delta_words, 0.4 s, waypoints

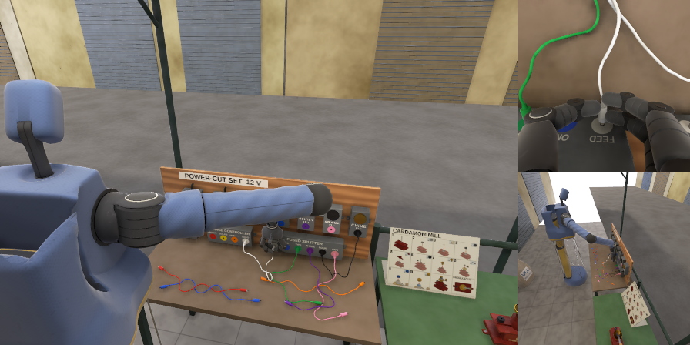R 63 1145 1317, 4 99 13, -97 0 24, 3, tips 0 -16 159, 15 6 161, -15 13 161. Base. Camera 1197, -1 46 89, 100 1 0

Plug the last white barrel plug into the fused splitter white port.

R right 1 away 7 tipaway 0 close 3t500506497i500495497m500494497 B500500500
